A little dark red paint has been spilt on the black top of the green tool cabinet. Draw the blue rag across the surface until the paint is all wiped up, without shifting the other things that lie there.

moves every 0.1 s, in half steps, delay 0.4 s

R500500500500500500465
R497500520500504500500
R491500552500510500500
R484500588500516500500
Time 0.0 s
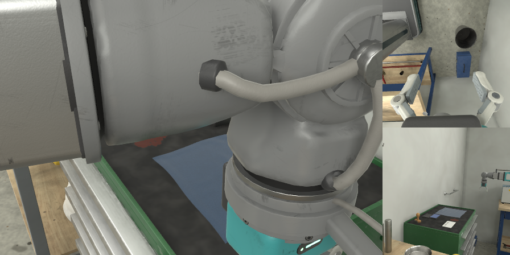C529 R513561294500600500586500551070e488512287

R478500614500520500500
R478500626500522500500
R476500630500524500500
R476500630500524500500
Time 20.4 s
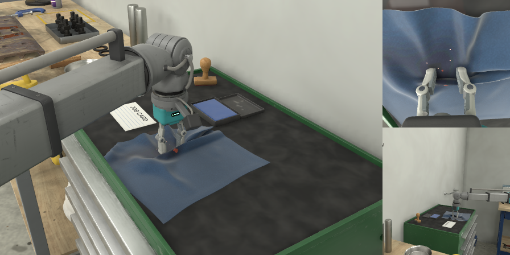C529 R491608424500600500586500551028e475560403

R444502496
R453502467
R475500452
R512500457
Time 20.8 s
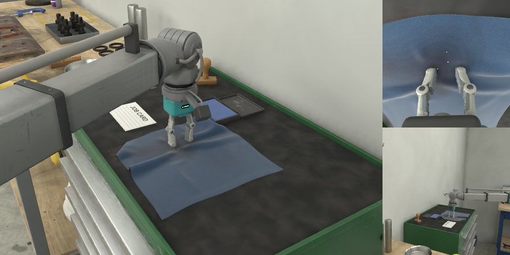C529 R493608432500600500586500551028e480560412

R542500475
R552502509
R546502537
R520502548
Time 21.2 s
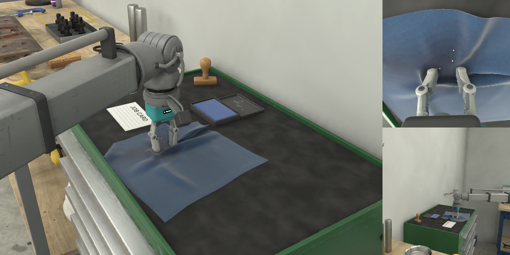C529 R486608426501600501586499551028e472560406

R489502547
R458500525
R443502498
R453502467
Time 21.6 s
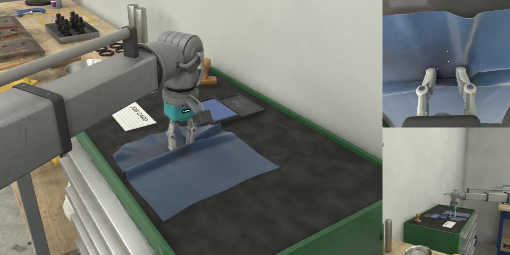C529 R495608428500600500586500551028e480560407

R476500450
R512500457
R541500477
R552502509
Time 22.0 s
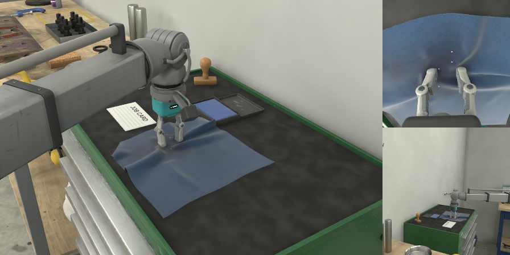C529 R487609431501600500586499551028e474560411

R546502526
R515502489498496499500
R490502441500488500500
R513500426499480497500
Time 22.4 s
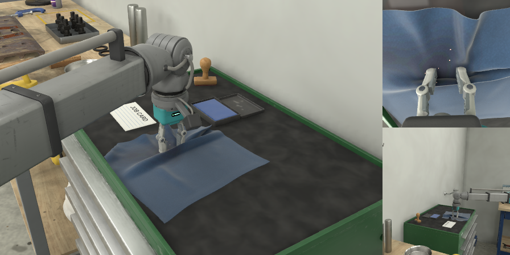C529 R491608424500600500586500551028e475560403

R553500445498472499500
R579502466498466499500
R587502475498464499500
R583502485498468499500
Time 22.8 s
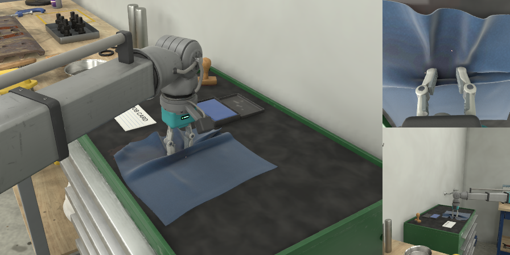C529 R494608418500600501582500557028e479560401

R574502492499472497500
R555502497499480497500
R537502499499488497500
hold
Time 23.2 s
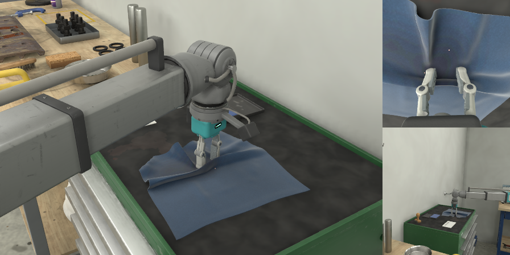C529 R510608411499600501566500575028e492560393

hold
hold
hold
hold
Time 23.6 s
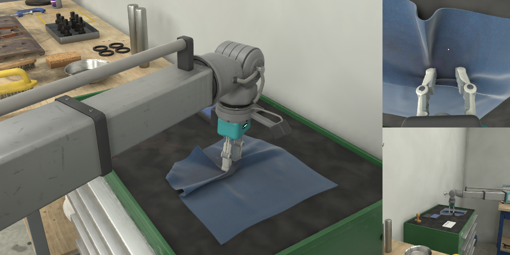C529 R519608410499600500555500583028e502560392

hold
hold
R503498499519500484508
R501492498541500471500
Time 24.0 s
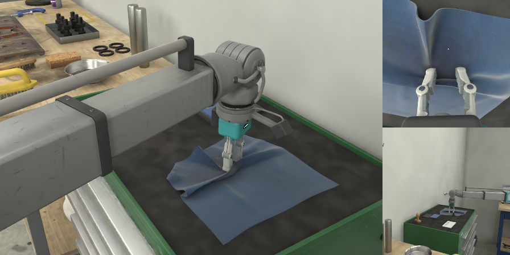C529 R519608410499600500555500583028e502560392

R496480494553504462500
R492464493556510459500
R480448490552520458500
R473442492547532460500
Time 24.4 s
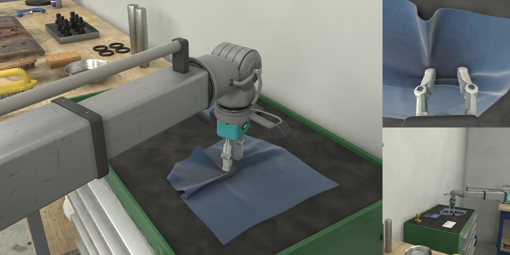C529 R519608410506599510555488583034e501560390

R466460494530542473500
R461484496511550489500
R460496498503558497500
R456498496500562500500
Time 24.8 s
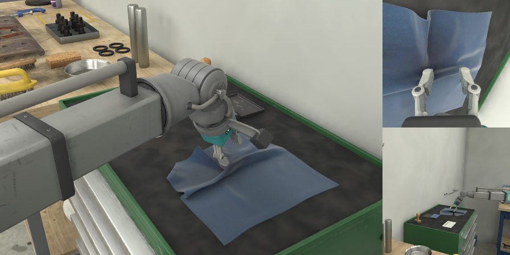C529 R517600408537583543553444564036e485560371

R455498494500562500500
R457500494500562500500
R459500495500564500500
R459500495499564502500
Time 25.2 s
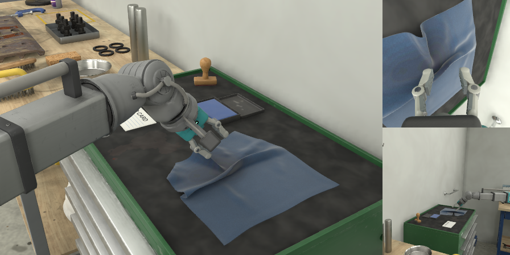C529 R509597407558575531566434535036e467560371

R467522496501552520500
R480546497507538548500
R495554496511522562500
R501544498513508563500
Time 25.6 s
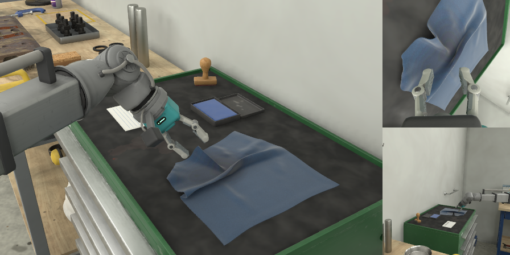C529 R499597406566575501575434501036e455560383

R504530500514502559500
R506518500514500554500
R504508500509498538500
hold
